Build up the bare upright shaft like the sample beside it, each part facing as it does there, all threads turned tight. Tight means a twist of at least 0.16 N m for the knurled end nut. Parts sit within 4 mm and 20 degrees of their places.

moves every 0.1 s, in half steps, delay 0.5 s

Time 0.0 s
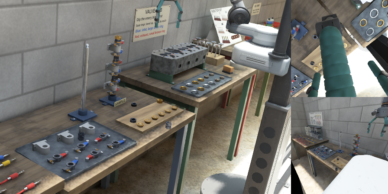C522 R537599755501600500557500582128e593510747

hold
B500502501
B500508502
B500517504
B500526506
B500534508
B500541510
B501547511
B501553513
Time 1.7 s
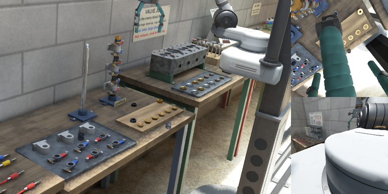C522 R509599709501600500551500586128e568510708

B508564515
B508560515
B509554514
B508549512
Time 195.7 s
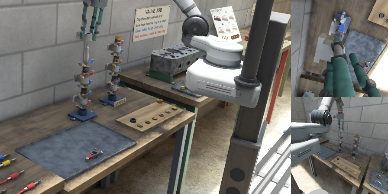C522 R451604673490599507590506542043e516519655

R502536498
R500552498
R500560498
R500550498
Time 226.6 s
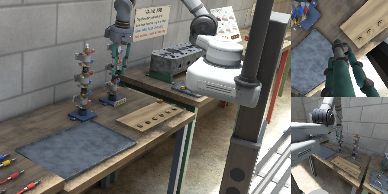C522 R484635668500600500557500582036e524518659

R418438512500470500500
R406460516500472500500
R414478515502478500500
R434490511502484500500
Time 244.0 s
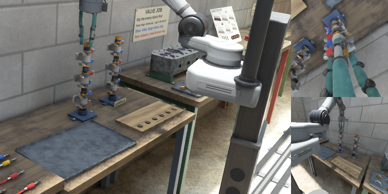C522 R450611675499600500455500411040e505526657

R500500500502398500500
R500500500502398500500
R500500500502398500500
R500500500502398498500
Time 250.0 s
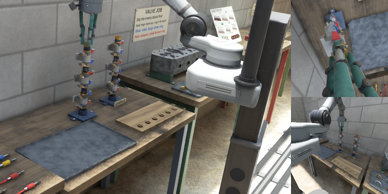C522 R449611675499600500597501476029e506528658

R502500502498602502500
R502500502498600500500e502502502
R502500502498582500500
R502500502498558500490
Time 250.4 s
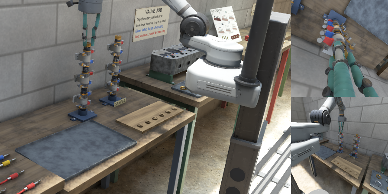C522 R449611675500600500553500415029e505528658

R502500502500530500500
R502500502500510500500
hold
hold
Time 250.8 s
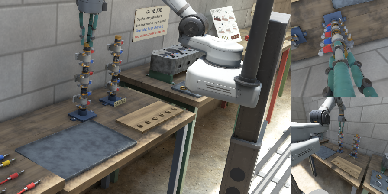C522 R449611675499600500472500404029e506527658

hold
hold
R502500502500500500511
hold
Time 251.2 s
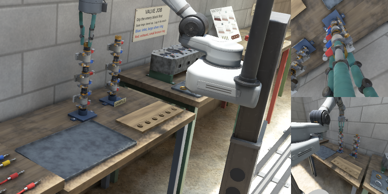C522 R449611675499600500454499411029e505527657

hold
R498500500500498500500
R498500498500476500500
R500500498500436500500
R500500500502406500500
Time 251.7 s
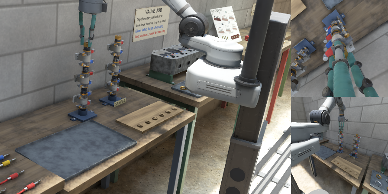C522 R450611675499600500453500412033e505527657

R500500500502398500500
R500500498502398500500
R500500498502398500500
R500500500502398500500
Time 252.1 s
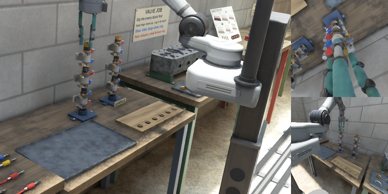C522 R450611675499600500474499403040e506527658

R500500502502398498500
R500500500502398498500
R498500498500398500500
R500500500500398500500
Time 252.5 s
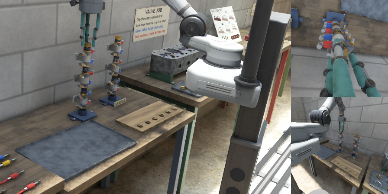C522 R450611675499600500541500409040e506527658

R502500502502398500500
R500500502502398500500
R500500500502398500500
R500500498502398500500e501508506
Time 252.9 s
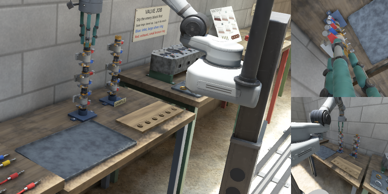C522 R450611675499600500593501463040e506528658

R500500498500398498500
R500500502500398498500
R500500500502398500500
R500500498502398500500
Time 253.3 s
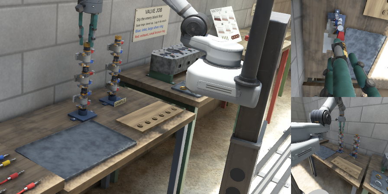C522 R450611675499600500592501538040e506528659

R500500500502398500500
R500500502500398500500
R500500500500398498500
R500500500502400500500
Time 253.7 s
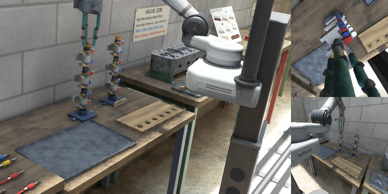C522 R449611675499600500539500592040e506529659

R500500500502398500500
R502500500502398500500
R500500500502398500500
R500500500502410500500
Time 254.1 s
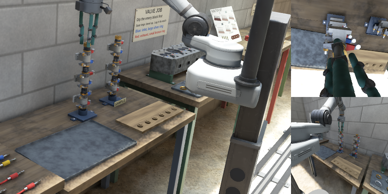C522 R450611675499600500463500593040e507529659

R500500500502430498500
R500500500500456498500
R498500500500482500500
hold
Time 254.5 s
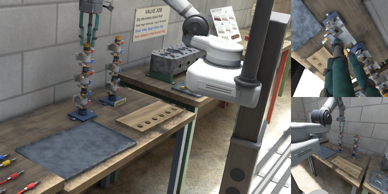C522 R450611675499600500405499532040e507529660

R502500500500500500500
R500500500500500500481
hold
hold
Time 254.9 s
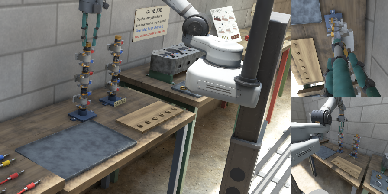C522 R450611675499600500400499497040e506530659

hold
R502500502
hold
hold
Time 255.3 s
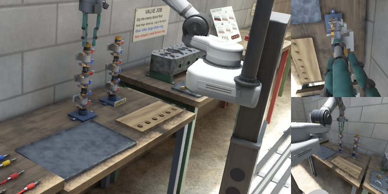C522 R449611675499600500400499497034e506529660

hold
R502500502500524500500
R502500502500564500500e502504502
R502500502498592500500
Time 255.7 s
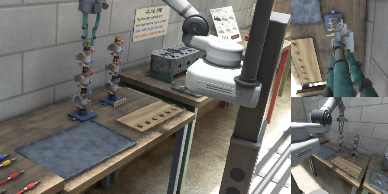C522 R449611675499600500400499497029e506529659

R502500502498602500500
R502500502498604500500
R502500502498602500500
R502500502498602500500
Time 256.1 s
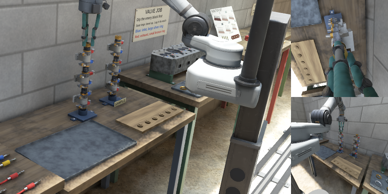C522 R449611675499600500401499510029e506529659

R502500502498602502500
R502500502498602502500
R502500502498604502500e502502504
R502500502498604500500
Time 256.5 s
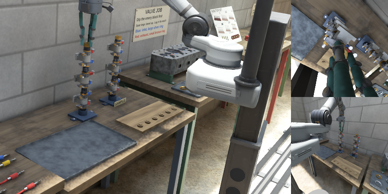C522 R449611675499600500435499576029e506530659

R502500502498602502500
R502500502498602502500
R502500502498604500500
R502500502498604500500
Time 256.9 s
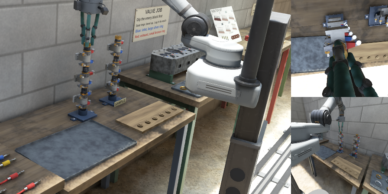C522 R449612675499600500506500600029e506529659

R502500502498602502500
R502500502498602502500
R502500502498604500500e502502502
R502500502498604500500
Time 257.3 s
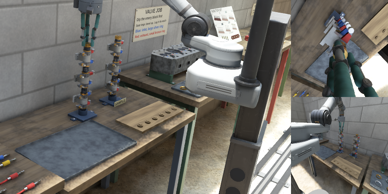C522 R449612675499600500580500560029e506529659

R502500502498602502500
R502500502498602500500
R502500502498602500500
R502500502498602500500
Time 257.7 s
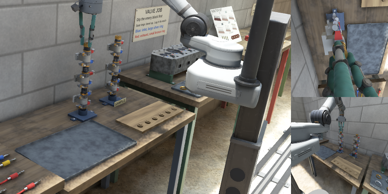C522 R449612675499600500600501497029e506528658

R502500502498602500500
R502500502498602502500
R502500502498602502500e504500504
R502500502498592500500
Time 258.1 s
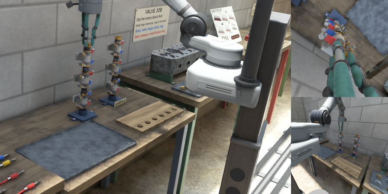C522 R449612675500600500569500427029e506528658

R502500502498570500500
R502500502500544500500
R502500502500520500500
hold
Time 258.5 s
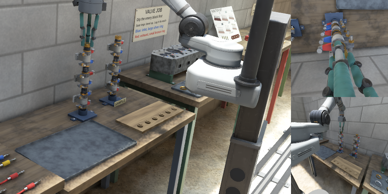C522 R449612675499600500499500400029e505527657

hold
R502500502500498500511
hold
hold
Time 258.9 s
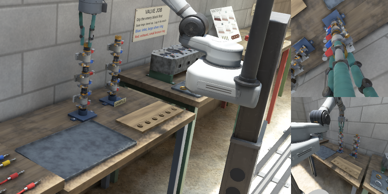C522 R449612675499600500454500411029e505527658

hold
R498500498500492500500
R498500498500458500500
R500500498502420500500
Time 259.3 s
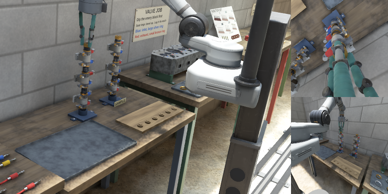C522 R450612675499600500454500411034e505527658

R500500500502400500500
R500500500502398500500
R500500500502398500500
R500500500500398498500
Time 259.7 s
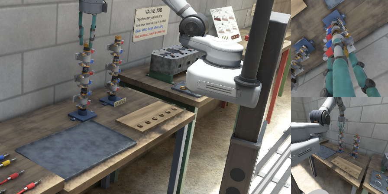C522 R450612675499600500460500408040e506527658

R500500500500398498500
R500500500502398500500
R500500500502398500500
R500500500502398500500
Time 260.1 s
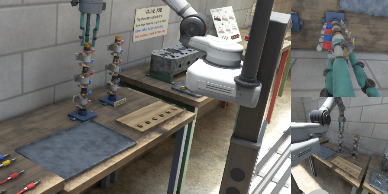C522 R450612675499600500541501409040e506527658

R500500500500398500500
R500500500500398500500
R500500500502398500500
R500500500502398500500
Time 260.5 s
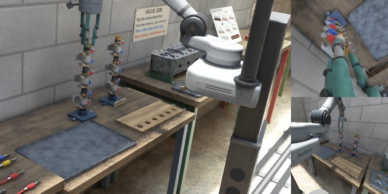C522 R450612675499600500589501455040e506528658

R500500500502398500500e501508506
R500500500502398500500
R500500502502398500500
R500500500500398498500
